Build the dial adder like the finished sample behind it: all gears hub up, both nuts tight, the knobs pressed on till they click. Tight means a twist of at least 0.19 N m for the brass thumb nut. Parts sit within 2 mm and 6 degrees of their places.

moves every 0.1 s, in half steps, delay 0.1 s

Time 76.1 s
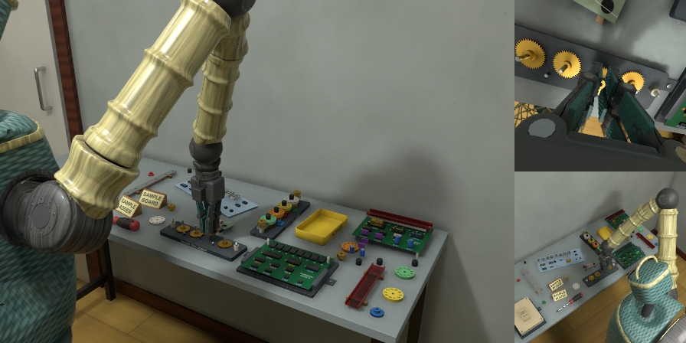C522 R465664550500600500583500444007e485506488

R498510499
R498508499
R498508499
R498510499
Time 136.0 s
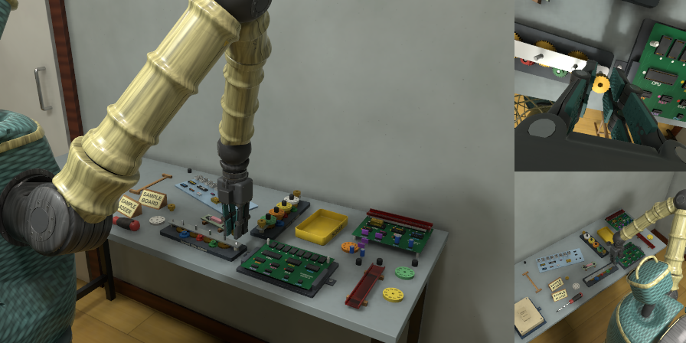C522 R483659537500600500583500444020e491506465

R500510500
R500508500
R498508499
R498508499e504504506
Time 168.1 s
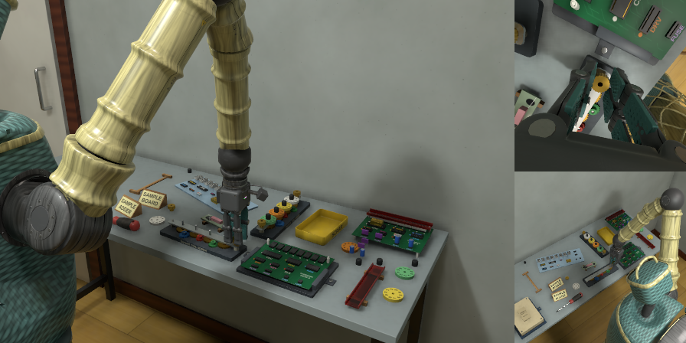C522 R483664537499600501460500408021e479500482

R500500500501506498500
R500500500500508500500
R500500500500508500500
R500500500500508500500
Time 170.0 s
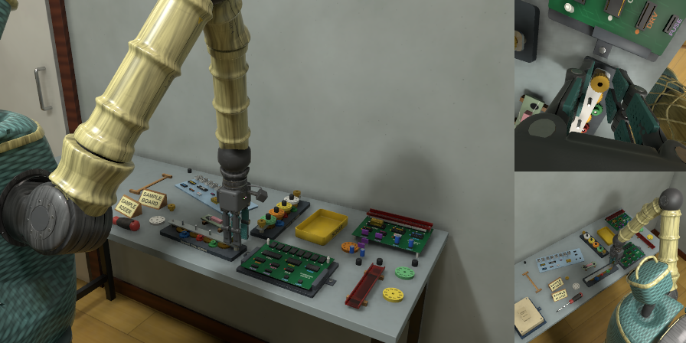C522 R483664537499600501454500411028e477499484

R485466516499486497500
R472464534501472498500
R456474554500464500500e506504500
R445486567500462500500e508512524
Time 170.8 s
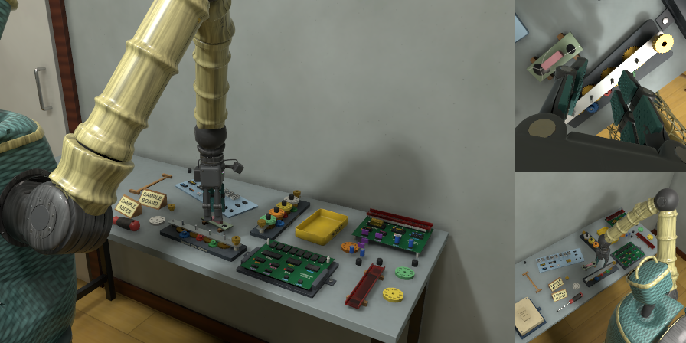C522 R466656558501600500496500400044e474499489

R440502574501462503500e504524551
R440500574502462501500e502526552
R438500573500462500500e499526553
R438498573502462501500e499526555
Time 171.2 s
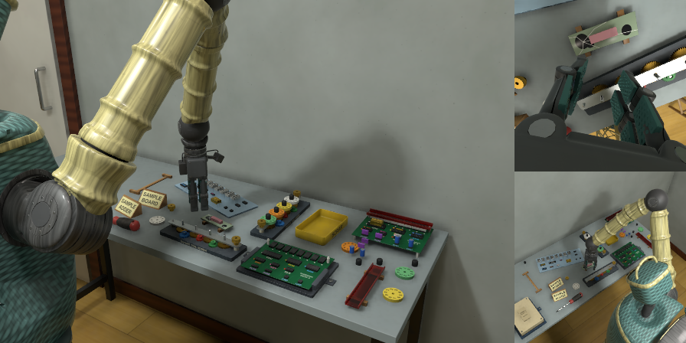C522 R453656574501600500525500403044e474504500

R440500574502462501500
R441500572502462501500
R439502571500462500500e496534556
R442504570500462500500
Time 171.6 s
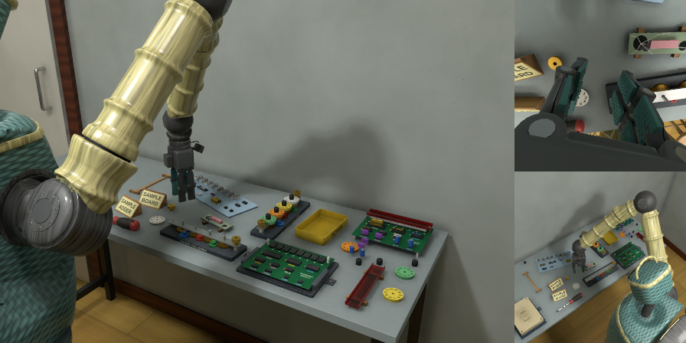C522 R440656590501600500552500415044e472509513

R452510561501464503500
R460512549502464501500
R474514531502462501500
R485516518502464501500e521530519
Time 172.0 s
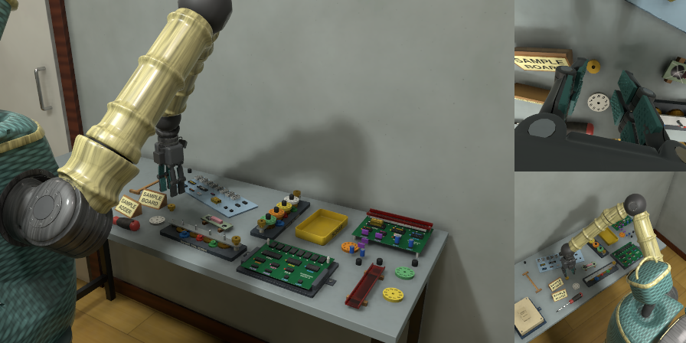C522 R429658603501600500574499433044e471517525

R496512505500476500500
hold
R498498499
hold
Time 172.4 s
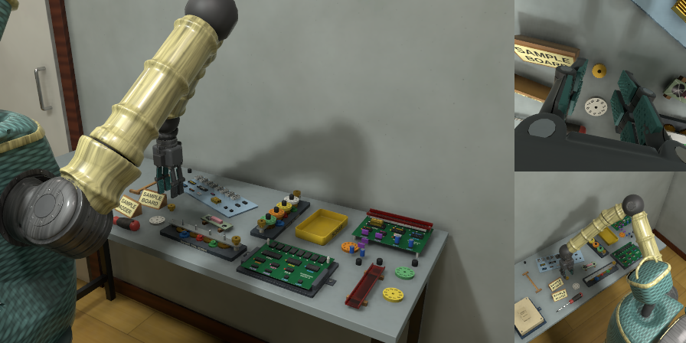C522 R428660604500600500583500445044e474521527

R500502500500500500491
R500508500
R498514499502502501500
R498522499
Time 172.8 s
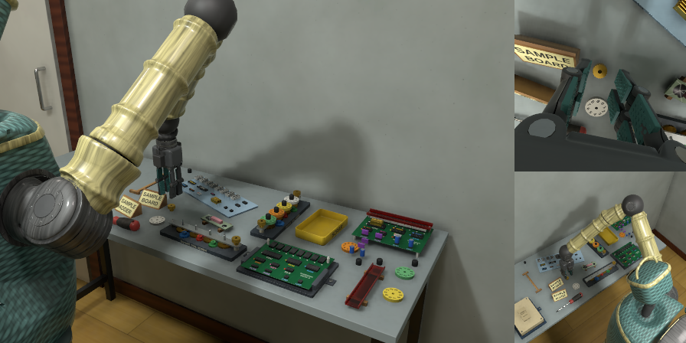C522 R428661604500600500583500444035e474521528

R498528499500502500500
R500532500
R499532502
R500528500e501516515
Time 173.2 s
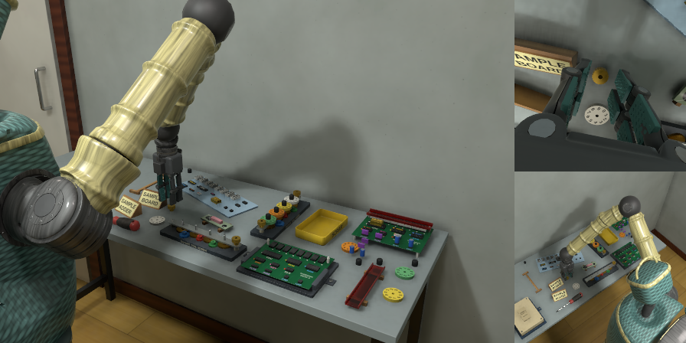C522 R428667604500600500582500443035e472523531

R500524500
R500516500
R498508499
R498504499
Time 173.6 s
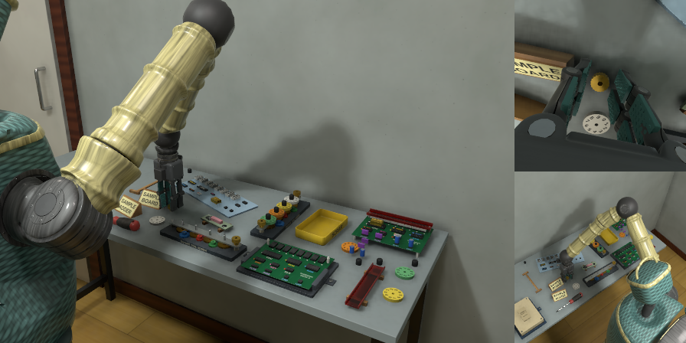C522 R428672604500600500582500443035e472526534

hold
hold
hold
R500498500500500500479
R500494500
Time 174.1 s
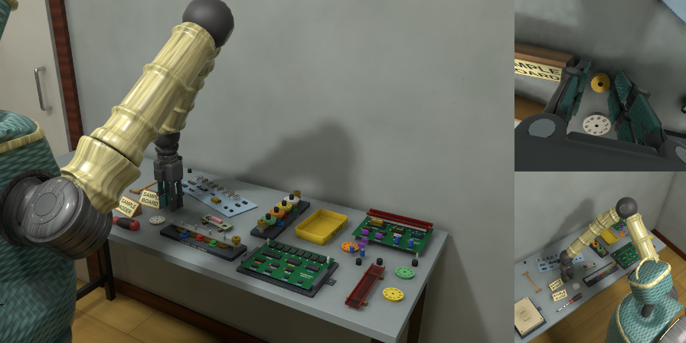C522 R428672604500600500582500443035e471526534

R498480499
R498462499
R500444500e512478468
R502434494e515474461
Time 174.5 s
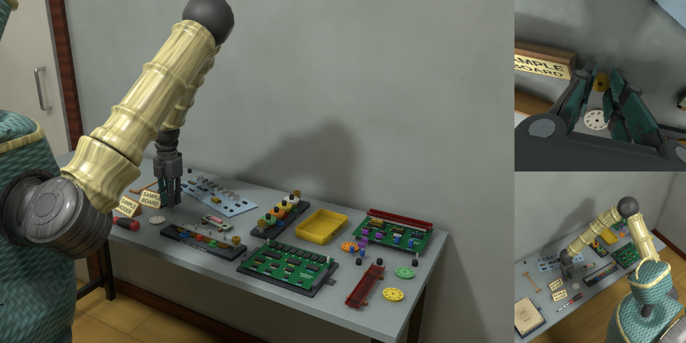C522 R428668604500600500582500443020e472524532

R505438476e516468452
R506446455
R511466431
R516484416
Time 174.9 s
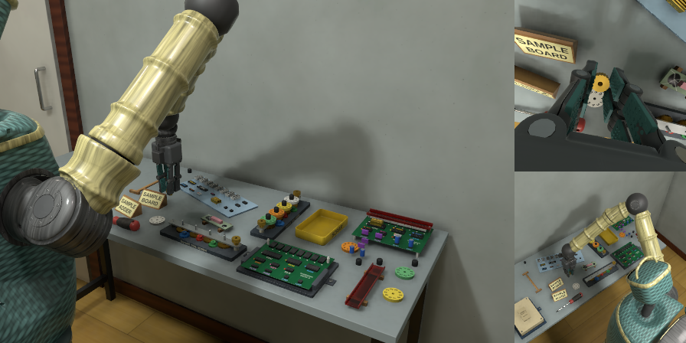C522 R429655599500600501582500443020e475517521

R516496412e521476438
R516504412
R514510424
R511514442
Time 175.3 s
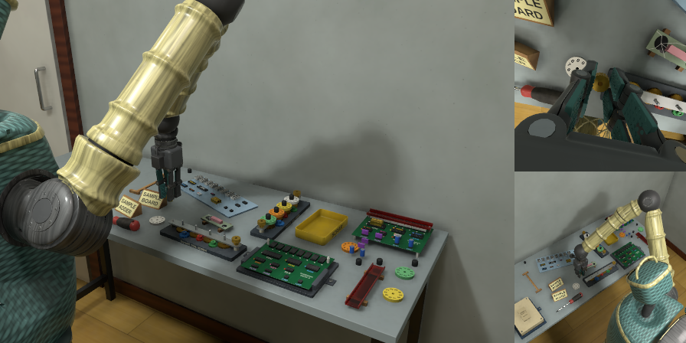C522 R433653580500600501582500443020e478510507

R506518462
R503518482
R500512494
hold
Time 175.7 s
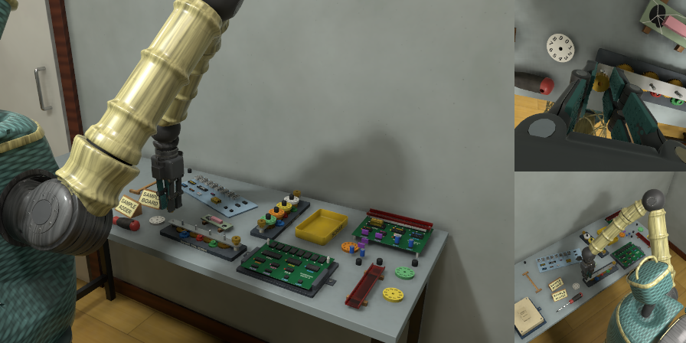C522 R434657571500600500582500443020e478509504

hold
hold
R502500501
R504502500
R503504499e511508500
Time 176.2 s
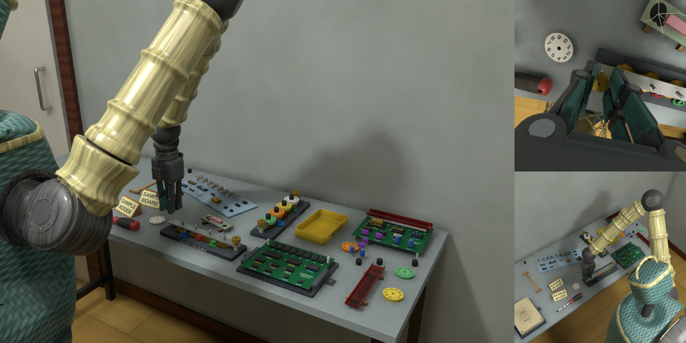C522 R435658571500600500582500443020e478509505

R501508498e509508504
R500510500e502504507
R500510500e499502508
R500508500e497502507
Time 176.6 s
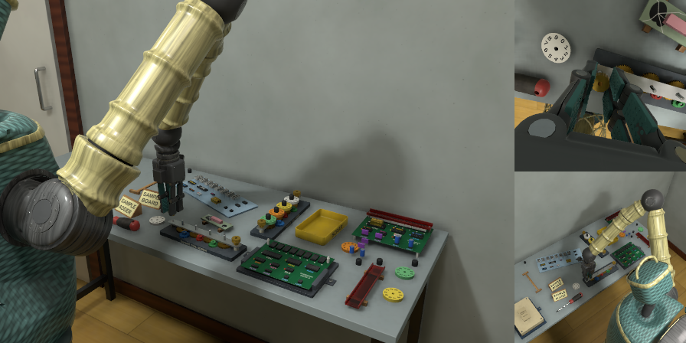C522 R435659571500600500582500443020e479510506

R500508500e497502507
R500508500e497504507
R497508501e497502507
R497510501e497502507
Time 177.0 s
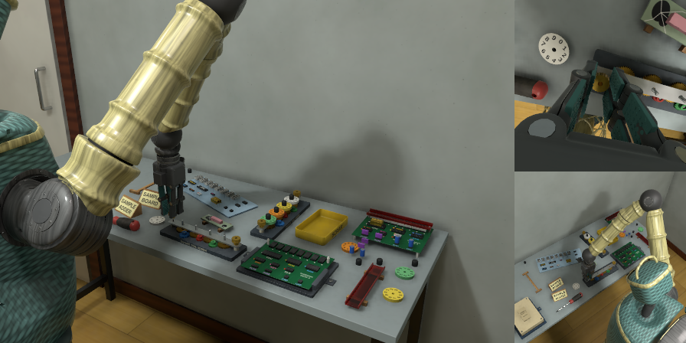C522 R435661571500600500582500443020e479511507

R500510500e497502507
R500506500e498502506
Re499500502
hold
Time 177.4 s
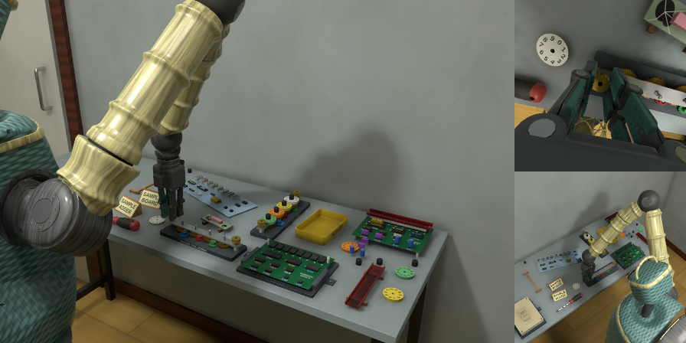C522 R435663571500600500582500443020e478511509

hold
R500500500500538500507
R500500500499578502500
R500500500500592500500e426464515
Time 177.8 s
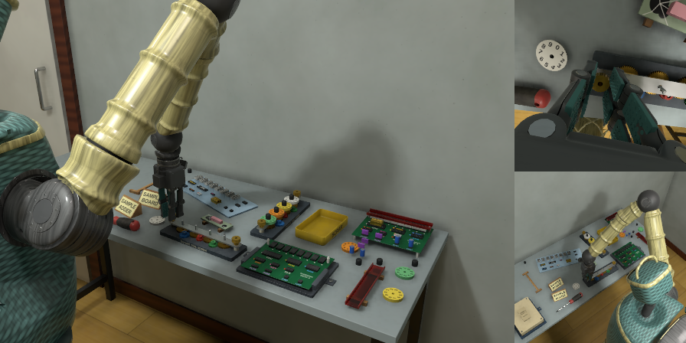C522 R435663571499600500570501428020e476510510

R500500500498592499500
R500500500498592499500
R500500500500592500500e420472519
R500500500501592498500
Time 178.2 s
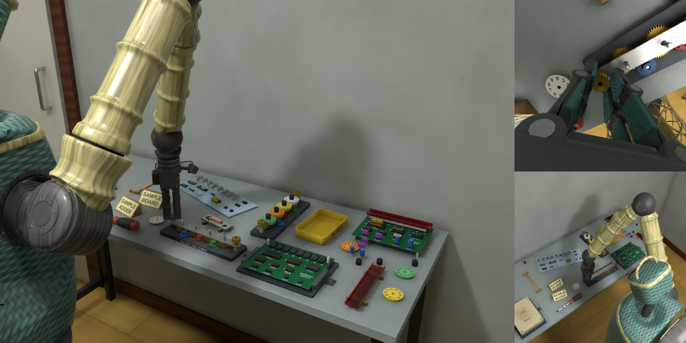C522 R435664571499600500507500400020e460503513

R500500500500592500500
R500500500500592500500e433486513
R500500500500592500500
R500500500498592499500
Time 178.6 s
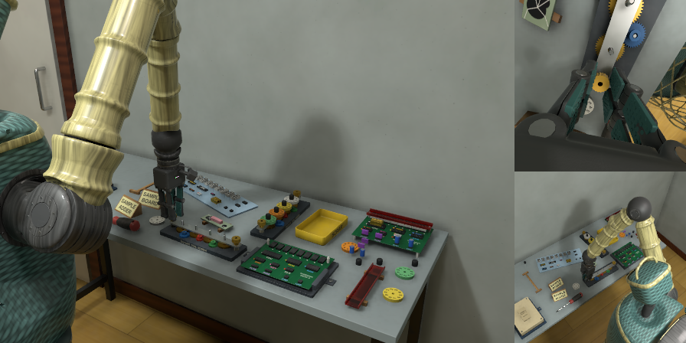C522 R435664571500600501440500420020e444498517

R500500500498578499510
R500498500500506500508e496498500
R501496498501430498500e550504487
R503496499501396498500
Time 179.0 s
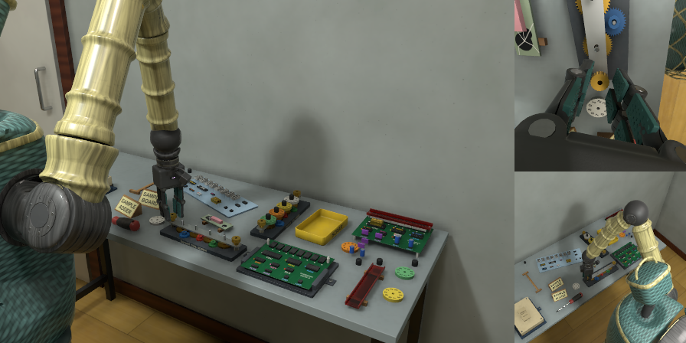C522 R435663571500600500421500438028e436497518

R500498500501390498500
R497498501501390498500e582520482
R498500499498390499500
R503500499500392500500
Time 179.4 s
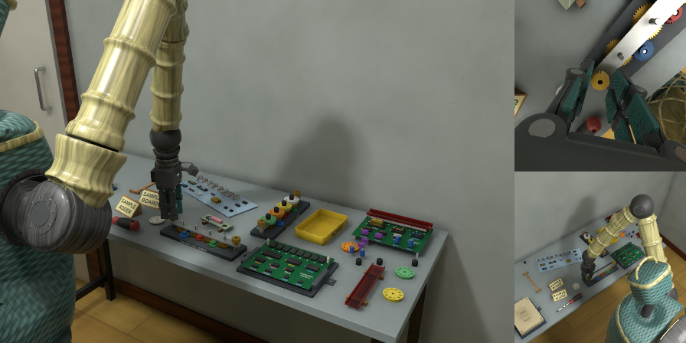C522 R435663571500600500494500400028e452500514

R500500500500392500500e591536481
R498500499501392498500e595542480
R500500500501392498500
R500500500500392500500e585550483
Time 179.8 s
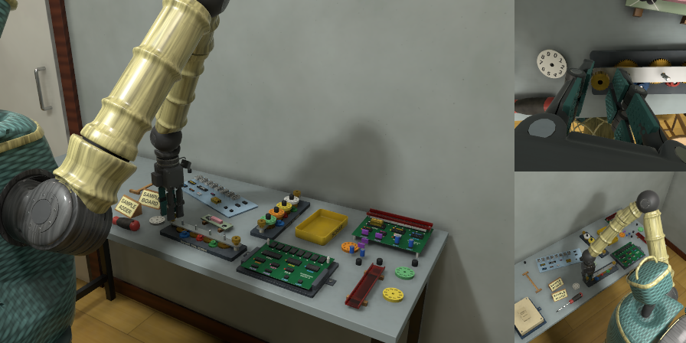C522 R435663570500600500569500428028e472507510

R498500499500392500500e581554483
R500502500501392498500e572552484
R500502500501392498500
R498500499500392500500e558550488
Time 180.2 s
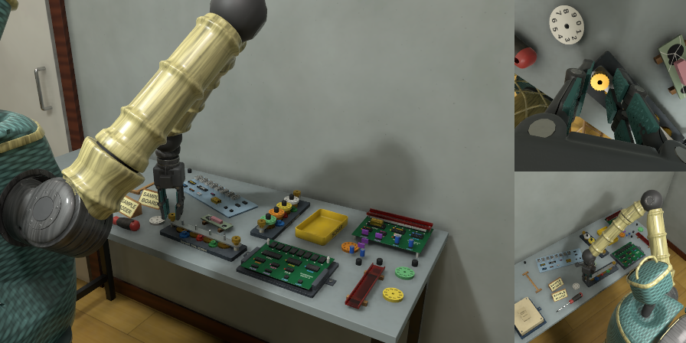C522 R435663571500600500600500503028e489519506

R498500499500392500500
R500502500501392498500e548546492
R500504500501404498489
R500502500500476500500
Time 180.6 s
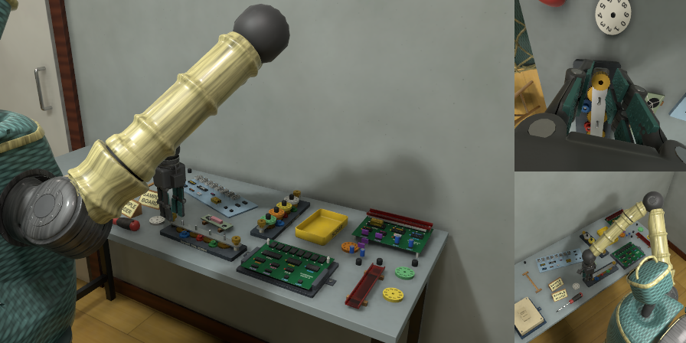C522 R435663570500600500567500575028e501529504

R498500499499558502500e482480504
R498500499500598500500
R497498501500608500500e453456510
R499498502499612502494
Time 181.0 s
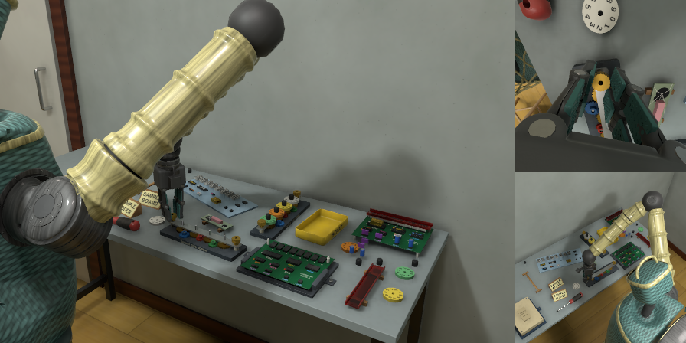C522 R435663570500600500591500542022e498526505

R499498502499612502500e443452510
R499498502500612500500
R499498502500610500500e426448515
R501498503500612500500
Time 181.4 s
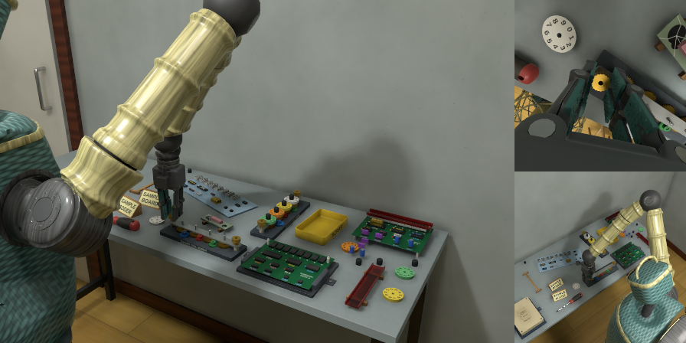C522 R435664570499600500592501461022e486516508

R502498501498610499500e414450519
R502498501498610499500
R502498501500610500500e406456518
R502498501500610500500
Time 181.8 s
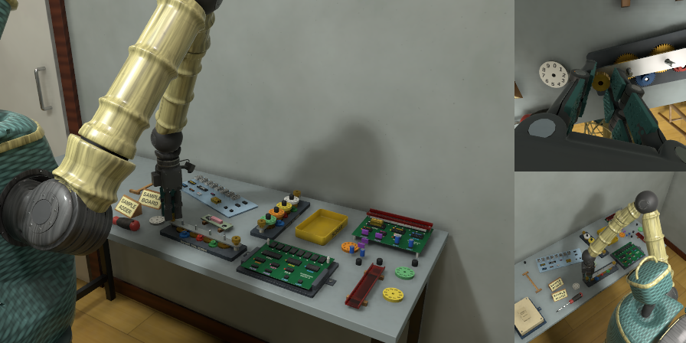C522 R435664571499600500533500405022e469506512

R502498501498610499500e405468520
R503498499499610497500e408472519
R503498499499610497500
R503498499498610499500
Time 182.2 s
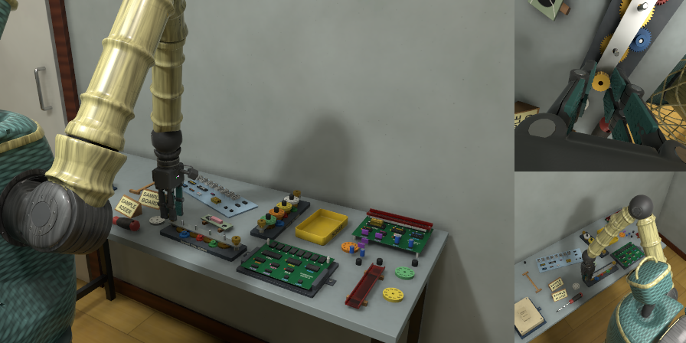C522 R435664571499600501452500412022e450500516

R503498499498606499500e422486515
R503498499500572500500
R501496498501530498500
hold
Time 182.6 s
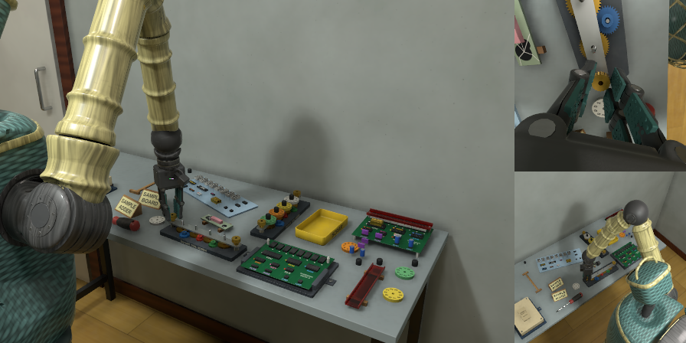C522 R435664571499600501409500458022e436497519

R501498498498500499500
hold
R501496498500496500510
R501496498500462500505
